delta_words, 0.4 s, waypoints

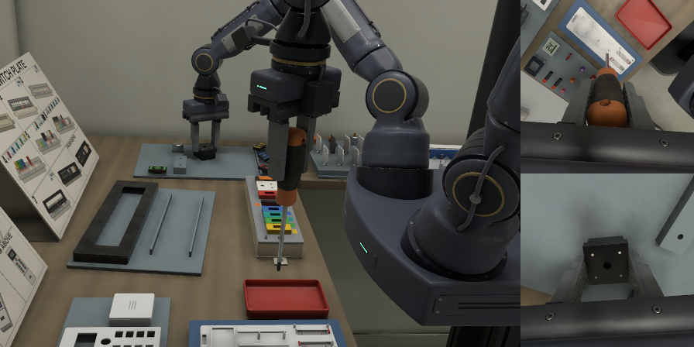R -110 486 1332, 0 100 0, -83 0 -56, 46. L 54 248 627, 0 100 0, 73 -1 69, 33. Base. Camera 529, 3 38 92, 100 -7 0

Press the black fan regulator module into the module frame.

R right 9 up 57 near 17 cw 2 close 10 L right 0 close 33
